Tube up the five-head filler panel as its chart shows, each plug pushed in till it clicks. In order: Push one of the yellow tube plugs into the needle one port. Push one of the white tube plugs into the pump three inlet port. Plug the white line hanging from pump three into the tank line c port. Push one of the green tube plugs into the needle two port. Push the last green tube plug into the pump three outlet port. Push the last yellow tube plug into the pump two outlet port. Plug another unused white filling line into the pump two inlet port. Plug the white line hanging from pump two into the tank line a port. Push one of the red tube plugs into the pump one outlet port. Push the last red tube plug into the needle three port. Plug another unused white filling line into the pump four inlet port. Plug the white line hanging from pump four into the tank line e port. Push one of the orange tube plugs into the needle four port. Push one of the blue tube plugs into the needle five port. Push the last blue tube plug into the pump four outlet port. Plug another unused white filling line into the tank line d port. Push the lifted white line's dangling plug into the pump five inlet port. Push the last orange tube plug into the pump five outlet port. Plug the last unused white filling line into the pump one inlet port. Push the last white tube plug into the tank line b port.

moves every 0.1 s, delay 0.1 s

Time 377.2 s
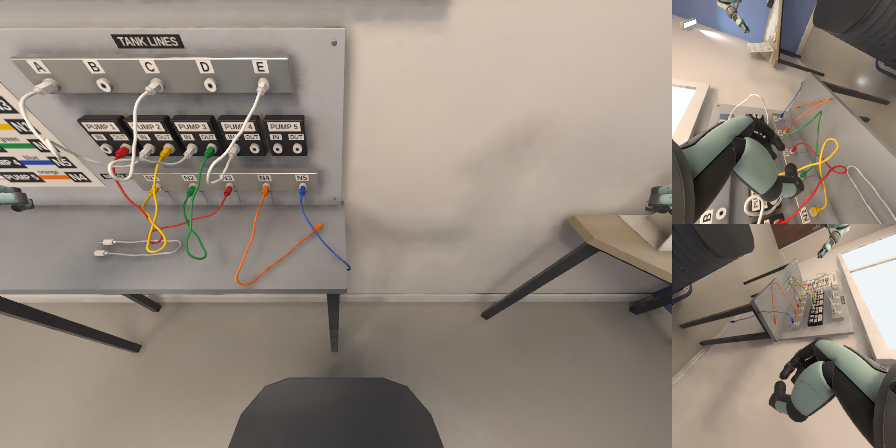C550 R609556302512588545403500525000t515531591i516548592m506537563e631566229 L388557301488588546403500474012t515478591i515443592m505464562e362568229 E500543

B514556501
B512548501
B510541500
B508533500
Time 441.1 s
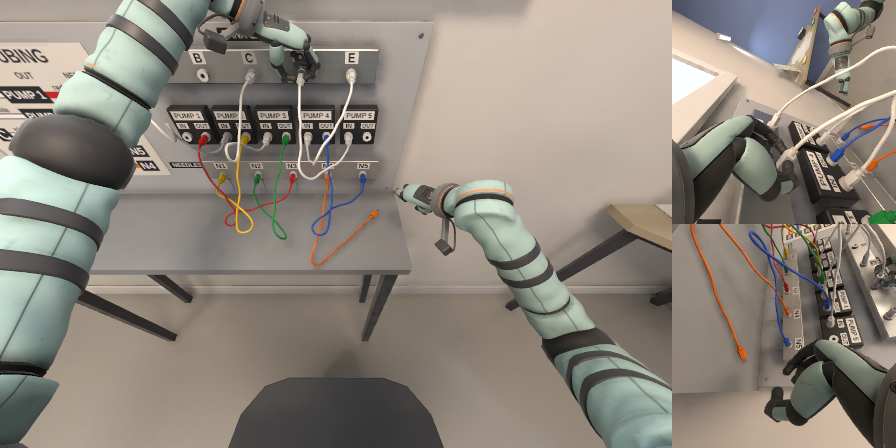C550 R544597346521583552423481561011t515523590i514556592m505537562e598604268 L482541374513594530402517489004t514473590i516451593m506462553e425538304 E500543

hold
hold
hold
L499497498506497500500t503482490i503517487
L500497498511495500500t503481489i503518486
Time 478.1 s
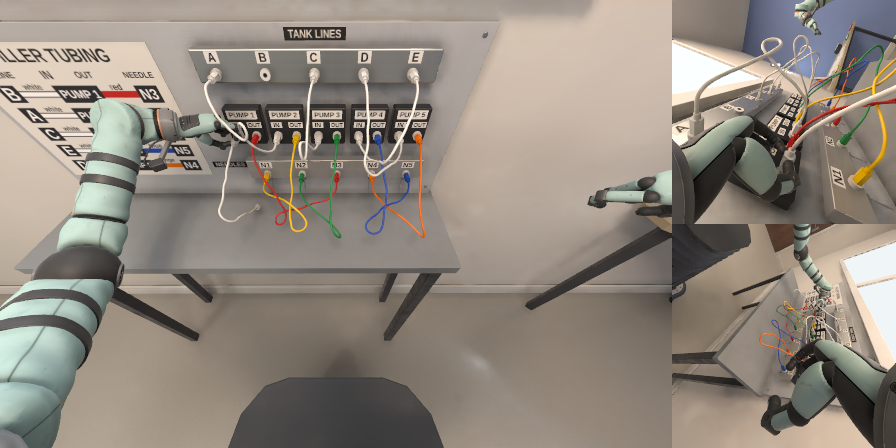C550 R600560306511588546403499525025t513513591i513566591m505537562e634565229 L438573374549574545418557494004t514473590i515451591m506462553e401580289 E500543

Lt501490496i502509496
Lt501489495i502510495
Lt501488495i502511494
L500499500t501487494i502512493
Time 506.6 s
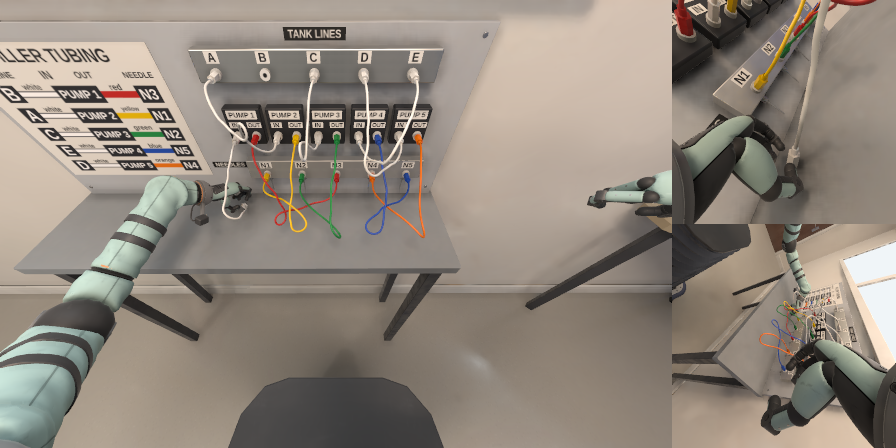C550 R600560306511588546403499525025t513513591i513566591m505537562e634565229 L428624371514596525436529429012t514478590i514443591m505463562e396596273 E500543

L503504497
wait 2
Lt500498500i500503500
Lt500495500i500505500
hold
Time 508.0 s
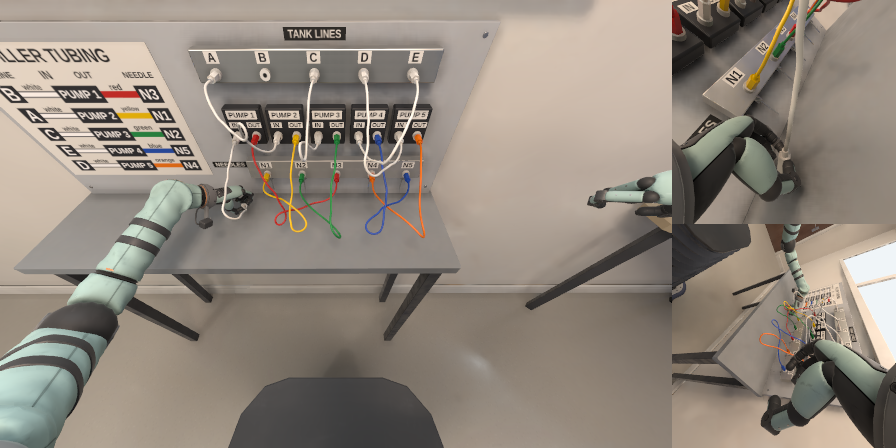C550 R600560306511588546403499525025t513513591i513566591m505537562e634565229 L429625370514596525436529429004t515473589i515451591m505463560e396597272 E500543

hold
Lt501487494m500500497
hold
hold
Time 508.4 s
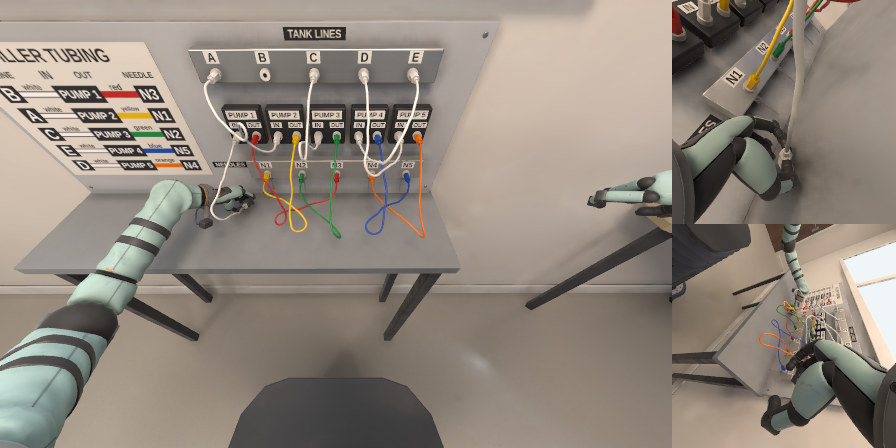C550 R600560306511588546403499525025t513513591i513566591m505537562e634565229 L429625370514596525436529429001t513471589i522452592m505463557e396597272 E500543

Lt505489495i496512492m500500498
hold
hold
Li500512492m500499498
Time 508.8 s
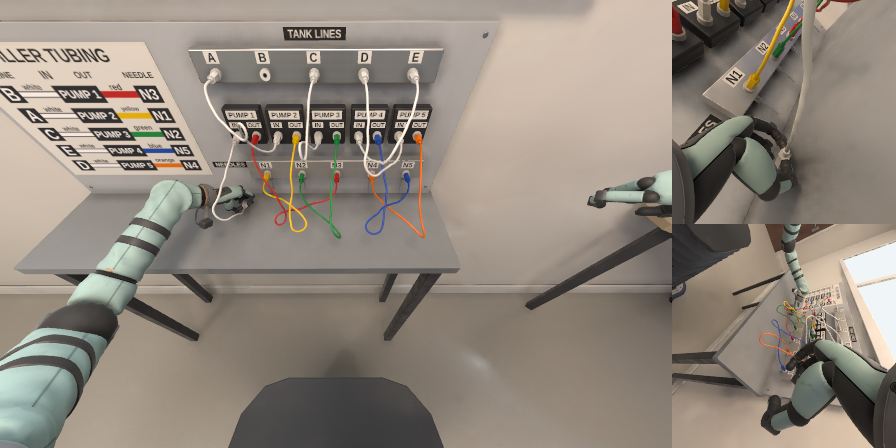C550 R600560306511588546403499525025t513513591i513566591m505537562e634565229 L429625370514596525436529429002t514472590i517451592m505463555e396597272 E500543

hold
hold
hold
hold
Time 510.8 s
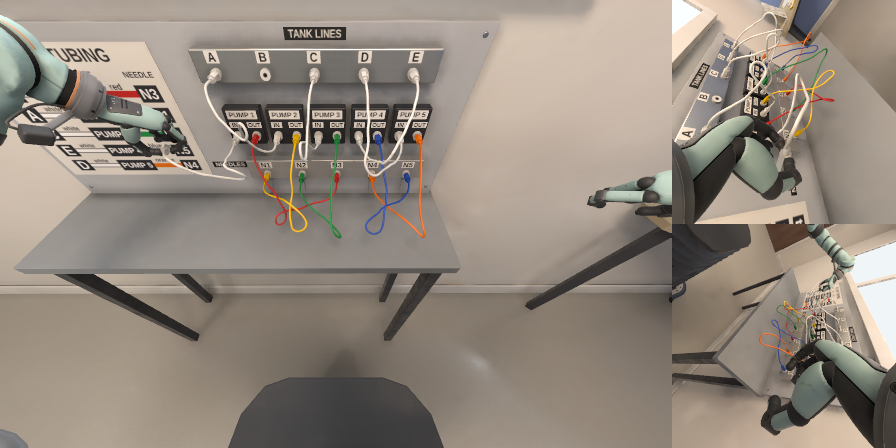C550 R600560306511588546403499525025t513513591i513566591m505537562e634565229 L419557344483596524409494460003t517472590i517452592m505462553e377550272 E500543

L526454486502513511500
L532458489503512510500
L539466496503512509500
L544475502503512509500
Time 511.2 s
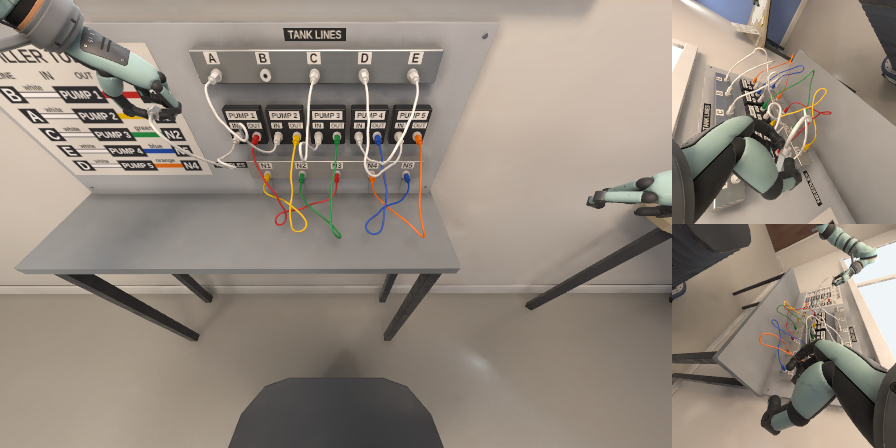C550 R600560307511588546403499525025t513513591i513566591m505537562e634565229 L431539339473591532405480477003t517472590i517452592m505462553e385537282 E500543

L547488510504511508500
L548499517504510507500e539499532
L543506525504510507500
L536509533504509506500
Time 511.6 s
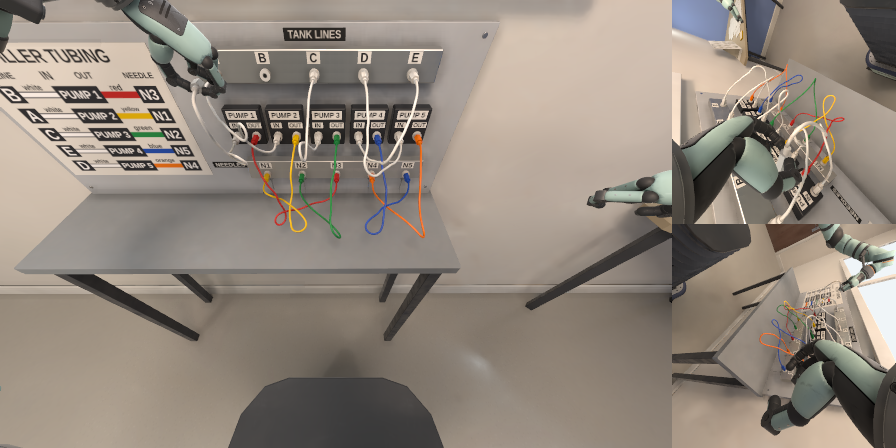C550 R600559306511588546403499525025t513513591i513566591m505537562e634564229 L452534345468586540406468492003t517472590i517452592m505462553e401533295 E500543

L526510540503507504500
L516511542502504502500
L506510536502502501500
L500508528
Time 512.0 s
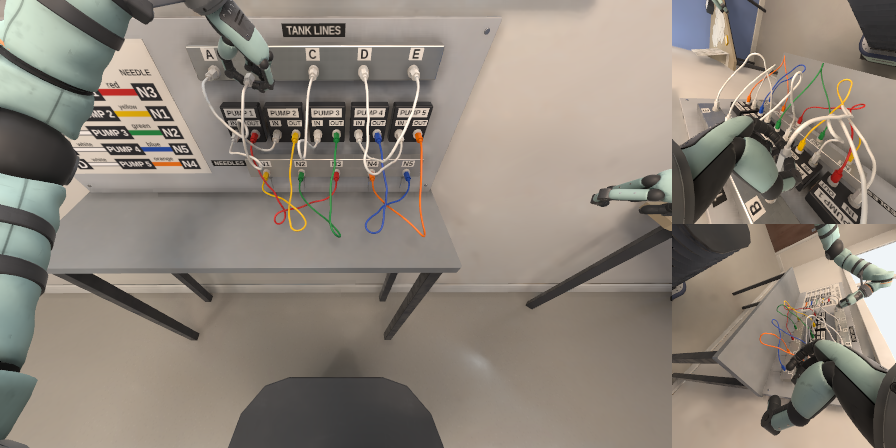C551 R600559306511588546403499525025t513513591i513566591m505537562e634564228 L462539363466583545407462499003t517472590i517452592m505462553e417535302 E500543

L498505518
L498502510
L498501504
L498500500t502489495
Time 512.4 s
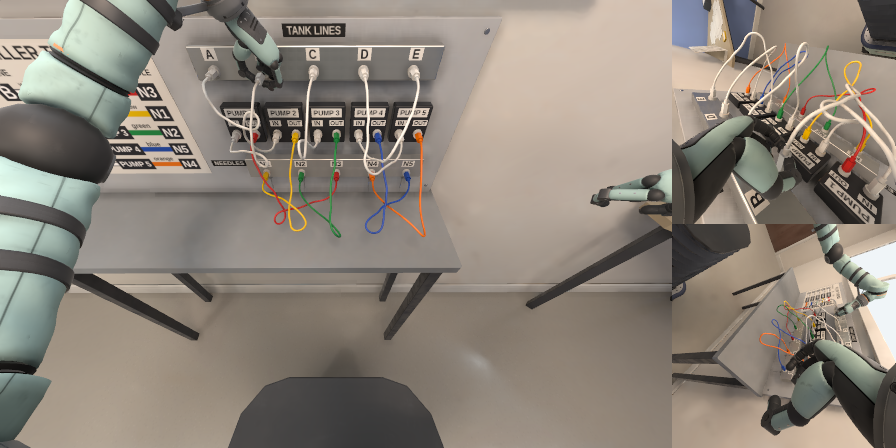C550 R600559306511588546403499525025t513513591i513566591m505537562e634564228 L462541370466582546407462499003t517472590i517452592m505462553e421535303 E500543

hold
hold
hold
hold
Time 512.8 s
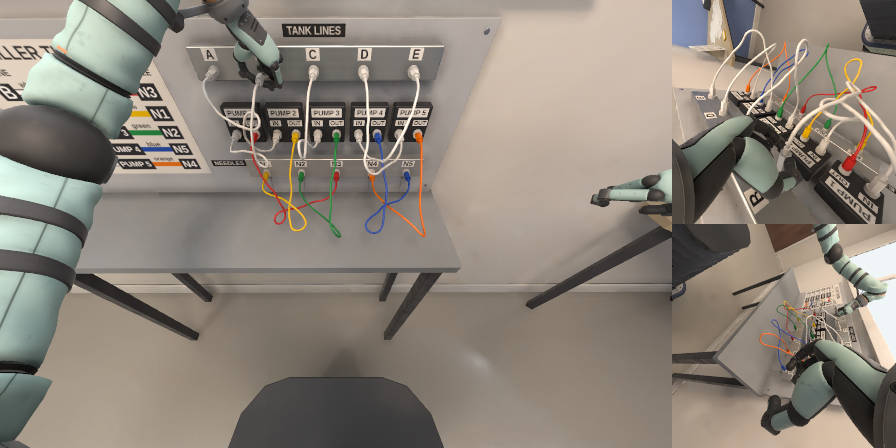C550 R600559306511588546403499525025t513513591i513566591m505537562e634564228 L462541370466582546407462499003t517472590i517452591m505462553e421536303 E500543

L498498499
hold
L498498498
hold
hold
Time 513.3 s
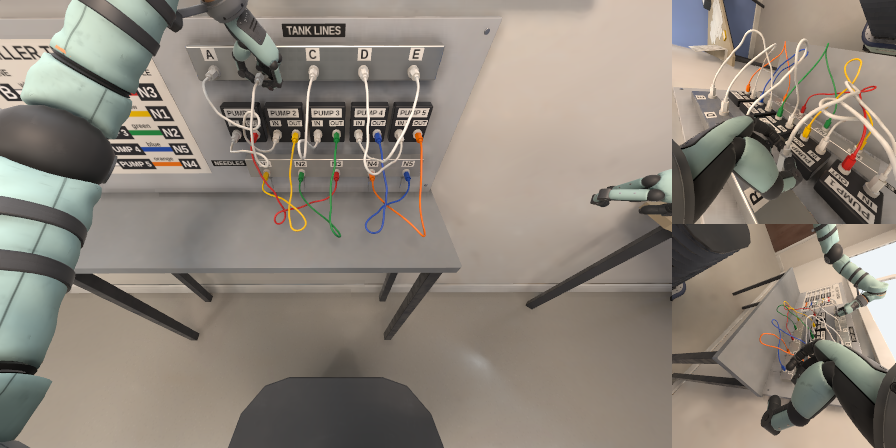C550 R600559306511588546403499525025t513513591i513566591m505537562e634564228 L462541370466582546407462499003t517472590i517452591m505462553e421536303 E500543

hold
L501499502
L503498504
L502498504
L500499504
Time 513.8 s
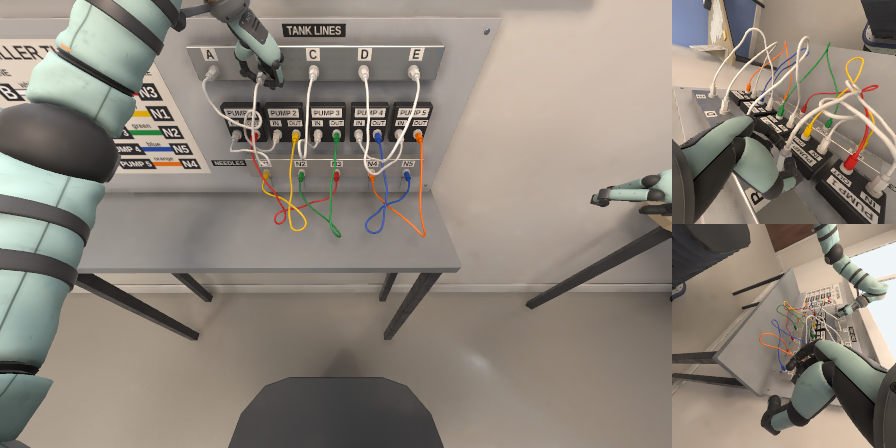C550 R600559306511588546403499525025t513513591i513566591m505537562e634564228 L463541372466582546407462499003t517472590i517452591m505462553e423535304 E500543

L498499503500501500500
L497498503500502500500
L497498504499504500500
L497499504498505500500
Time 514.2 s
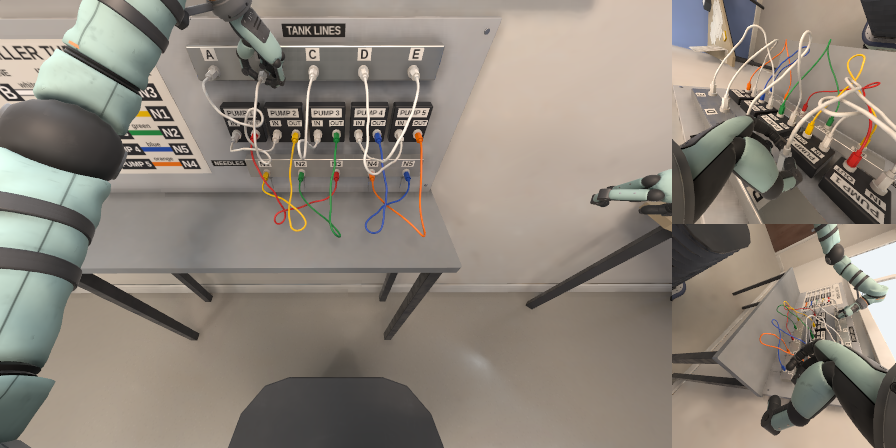C550 R600559306511588546403499525025t513513591i513566591m505537562e634564228 L462541374467582547407462501003t517472589i517452591m505462553e426534304 E500543

L497500502
hold
hold
hold
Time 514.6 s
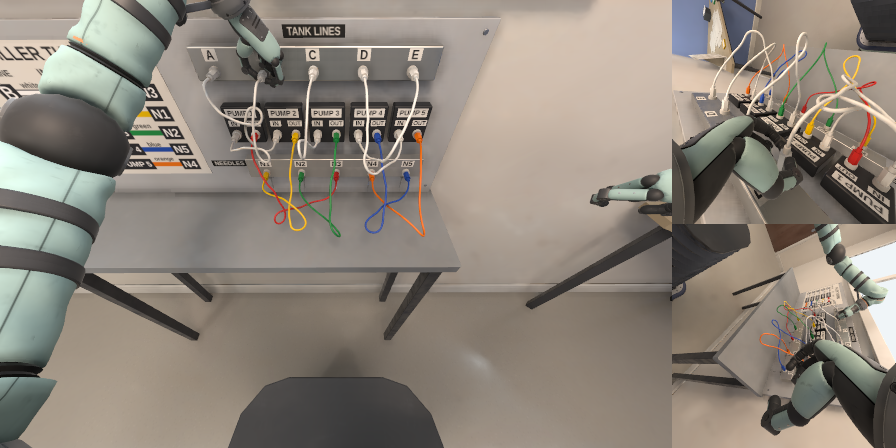C550 R600559306511588546403499525025t513513591i513566591m505537562e634564229 L462541375469583547407462505003t518472589i517452591m505462553e427533305 E500543

L498500503t500487495i501514491
L498500504500501500500t500483492i502517488
L497500504t501483492
L497500505t501482491i503518487
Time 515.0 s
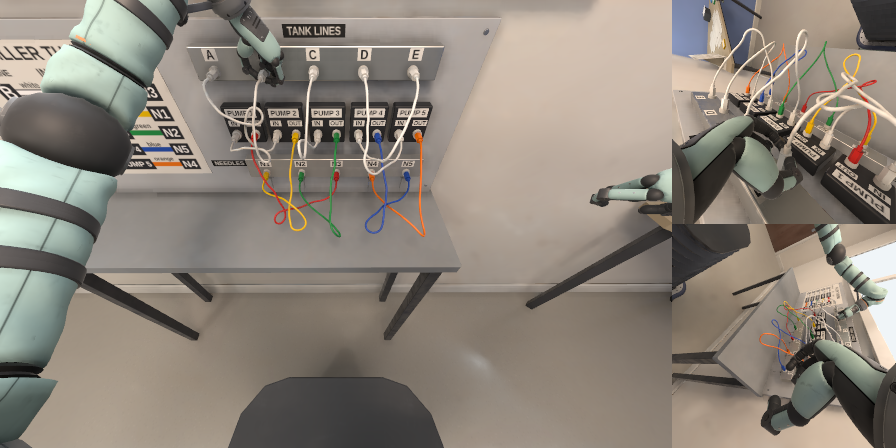C550 R600559306511588546403499525025t513513591i513566591m505537562e634564229 L462541376469583547408462506002t518471589i516451591m505462553e428533305 E500543

L497500505
L497500505
L497500506
L497500506t499483491i503518488
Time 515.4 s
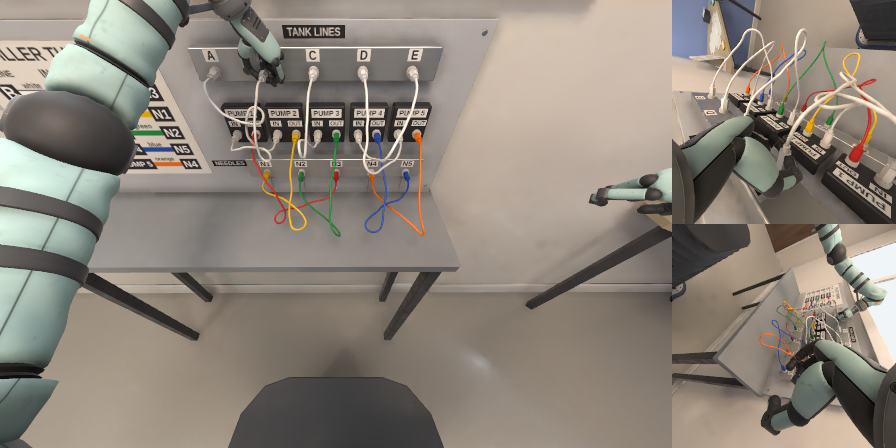C550 R600559307511588546403499525025t513513591i513566591m505537562e634564230 L462541377470583547408462507002t518471589i516451591m505462553e429533306 E500543

L498500505
hold
L498500504
hold
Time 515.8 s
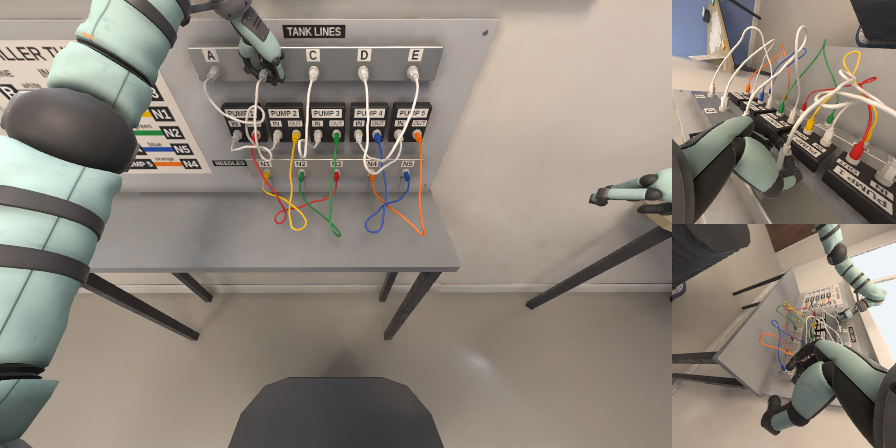C550 R600559307511588546403499525025t513513591i513566591m505537562e634564230 L462541378470583547408462507002t518471589i516451591m505462553e430532306 E500543

hold
hold
hold
L498500501t499486493i502515491
L498500498t499489495i502513493
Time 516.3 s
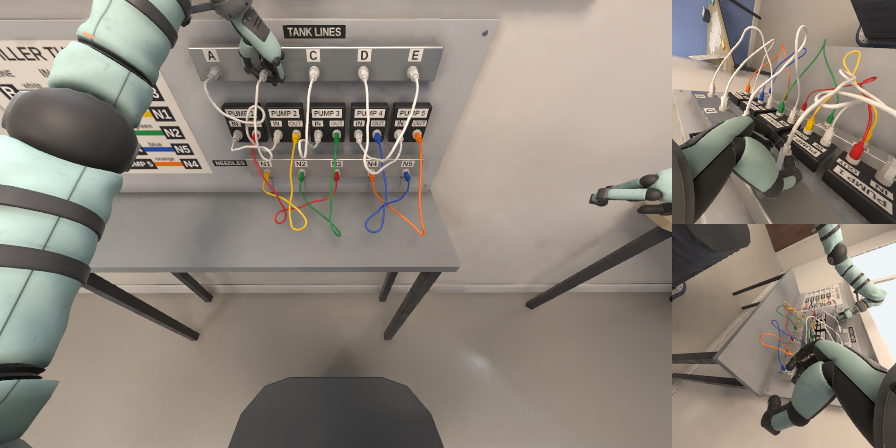C550 R600559306511588546403499525025t513513591i513566591m505537562e634564230 L462541378469583547408462506002t518471589i516451592m505462553e430532306 E500543

L498500498t499491496i502511494
Lt499493497i501508496
Lt500497499i500503499
Lt501500500i498500500
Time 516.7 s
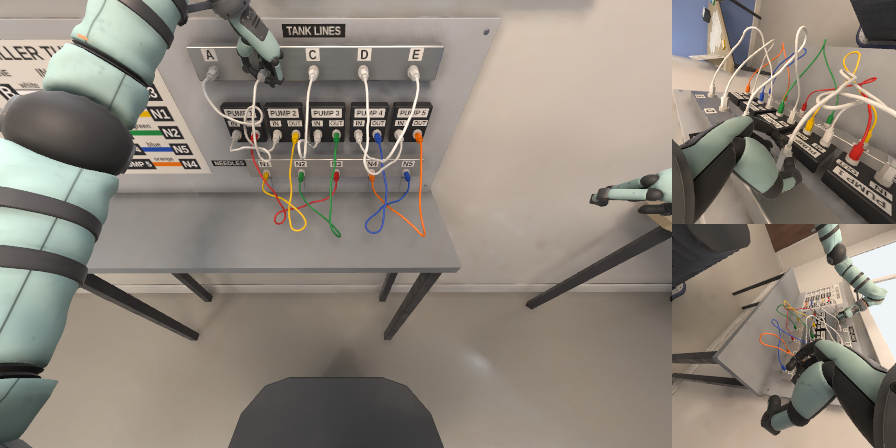C550 R600559306511588546403499525025t513513591i513566591m505537562e634564229 L462541377469583547408462506003t517472590i516451592m505462553e428533305 E500543

Lt501501500i500499500
L499500500t500501500i500498500
Lt500502500i500498499
Lt499505501i499493499m500500501
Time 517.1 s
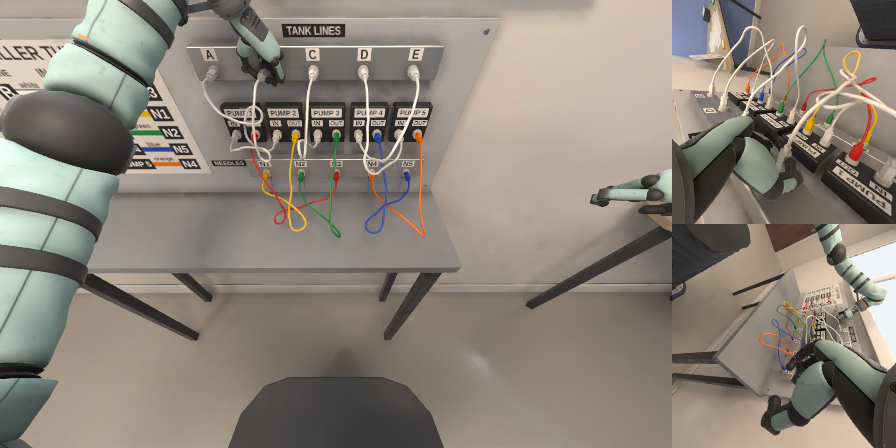C550 R600559306511588546403499525025t513513591i513566591m505537562e634564228 L462541377469583547408462506006t517474590i516449592m505462553e429533304 E500543

Lt498506502i499494500m500501505
L499498498t497504500m500502506
L499497497t498500500i499499500m500501506
L500492490m500500505
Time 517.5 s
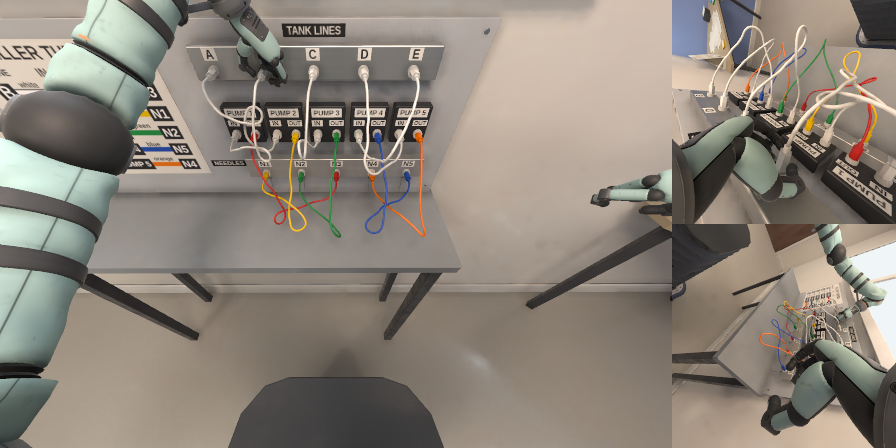C550 R600559306511588546403499525025t513513591i513566591m505537562e634564228 L462541377469583547408462506013t515479590i515443592m505464559e428533304 E500543

L500485482
L498478472500499499500m500500502
L494473463500499498500
L484473457500498496500
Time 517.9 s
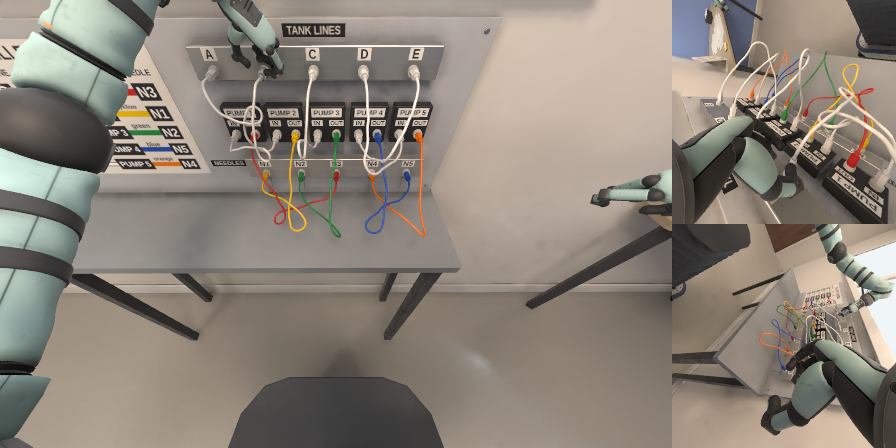C551 R600559306511588546403499525025t513513591i513566591m505537562e634564228 L461533366470583547407463505012t515478591i514443591m505464562e420531302 E500543

L474476456500496495500
L462484460500495495500
L453492466501495494500t499503500i499497500e453508476
L449497471501494493500t499509501i499492500e455511473
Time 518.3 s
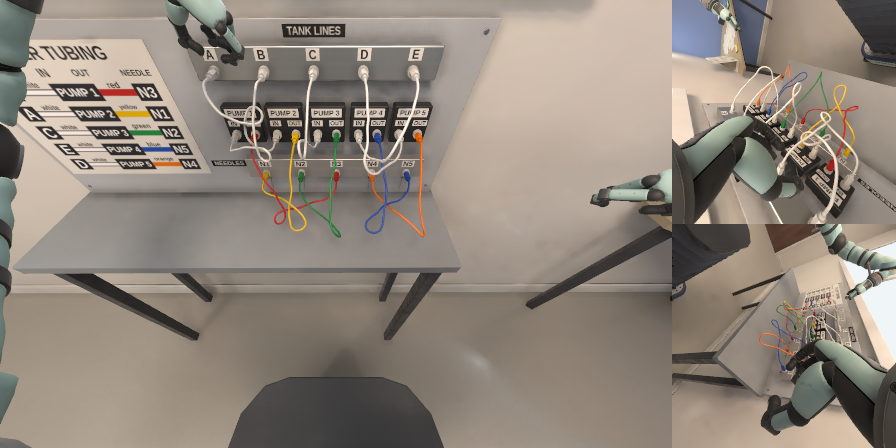C550 R600559306511588546403499525025t513513591i513566591m505537562e634564229 L447526349473584548405470498013t514478591i514443591m505464562e400531293 E500543

L447501474501493493500t498512501i498487501e457514470
L446504476502493493500t499510501i499489501e458515465
L445508478502493493500t499507501e461517462
L445508479502492494500e465517459
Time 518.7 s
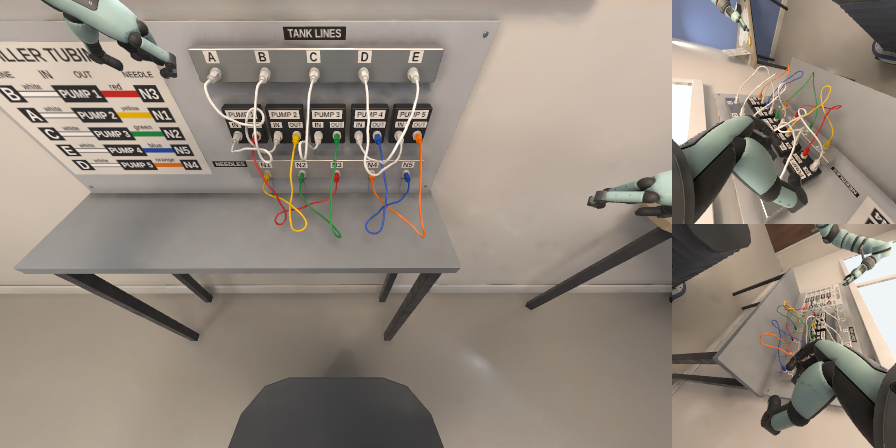C550 R600560306511588546403499525025t513513591i513566591m505537562e634565229 L424529339477584549403481487031t513490592i513430593m505464562e382538278 E500543

L447512478503492494500t500502500e469518457
L449515477503493494500e473521456
L450517476503493494500e477525455
L451521477503493495500e483530460
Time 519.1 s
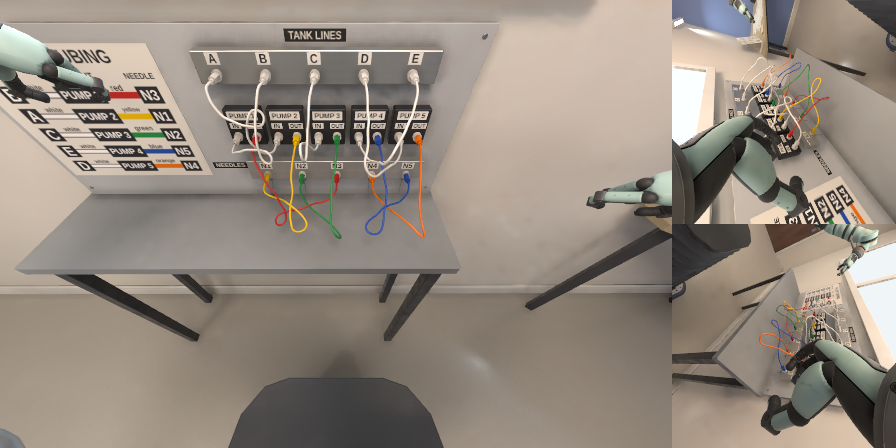C550 R600560306511588546403499525025t513513591i513566591m505537562e634565229 L402535330480584551403492475033t513492592i513429593m505464562e370548259 E500543

L453522478503493496500e489533467
L457523478502494497500e494534474
L462523480501495498500
L469519484501496498500
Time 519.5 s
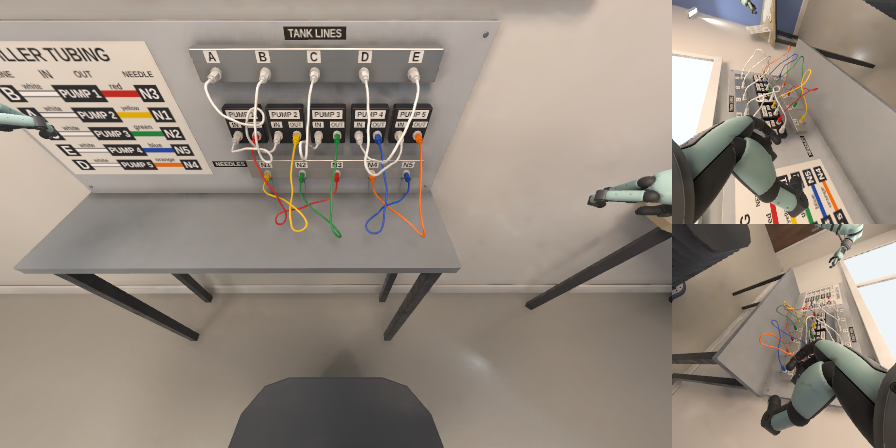C550 R600560306511588546403499525025t513513591i513566591m505537562e634565229 L384546321481582554406499467033t513492592i513429593m505464562e367563247 E500543

L477514488
L487507493
L496501497
hold
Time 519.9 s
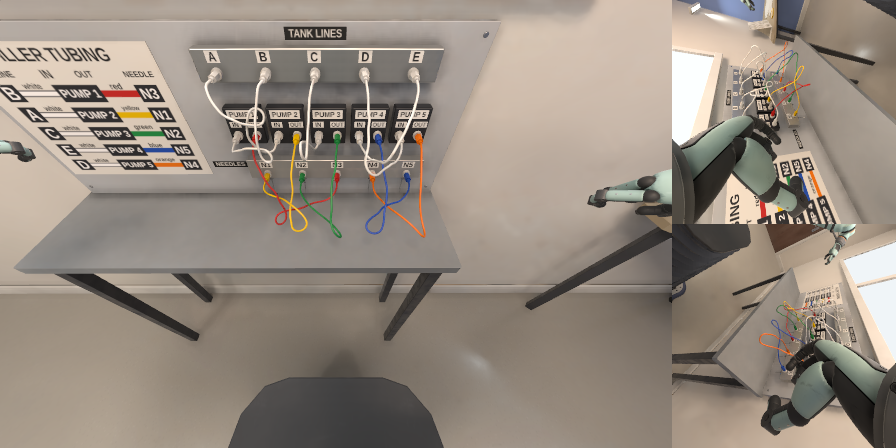C550 R600560307511588546403499525025t513513591i513566591m505537562e634565229 L378550318481582554406501466033t513492592i513429593m505464562e367568243 E500543

L500499499500499500500
L500499498
hold
hold
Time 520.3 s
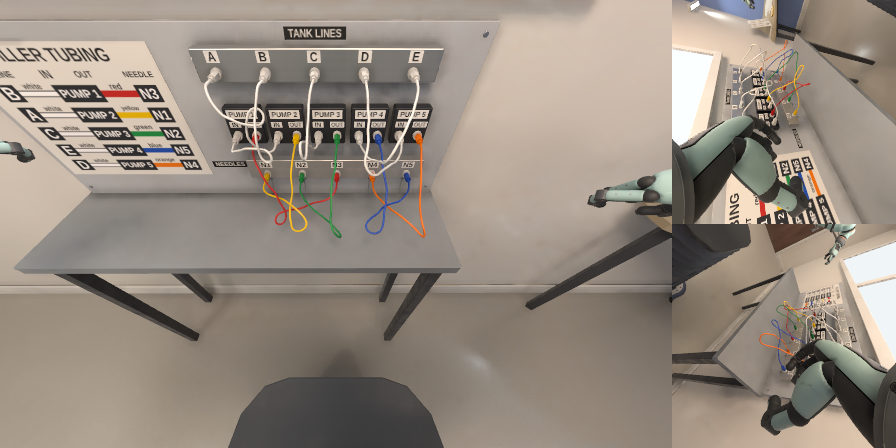C550 R600560306511588546403499525025t513513591i513566591m505537562e634565229 L378550317480582553406501465033t513492592i513429593m505464562e367568243 E500543

hold
hold
hold
hold
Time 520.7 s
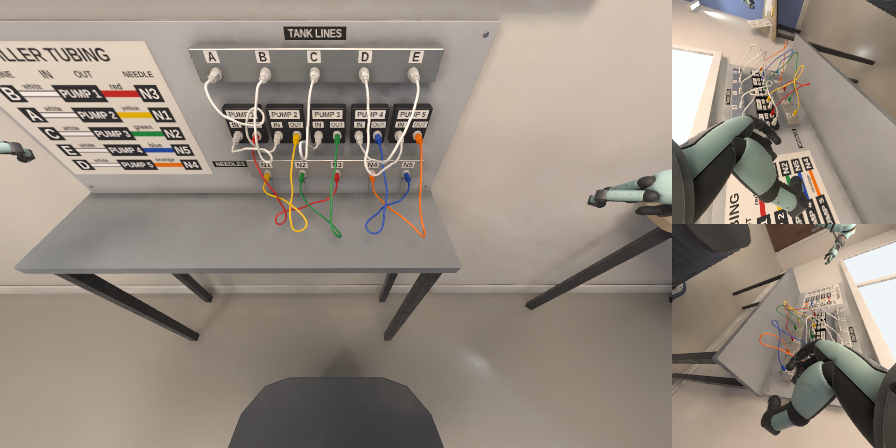C550 R600560307511588546403499525025t513513591i513566591m505537562e634565229 L378550317480582553406501465033t513492592i513429593m505464562e367568243 E500543

hold
hold
hold
hold
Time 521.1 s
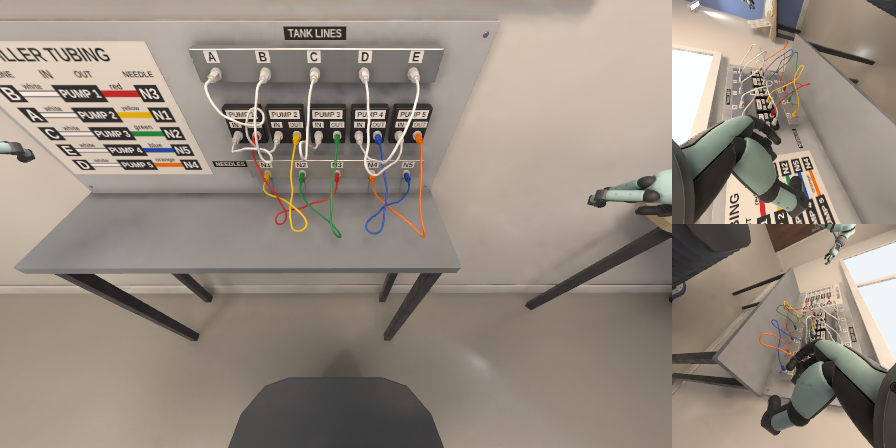C550 R600560307511588546403499525025t513513591i513566591m505537562e634565229 L378550317480582553406501465033t513492592i513429593m505464562e367568243 E500543

done
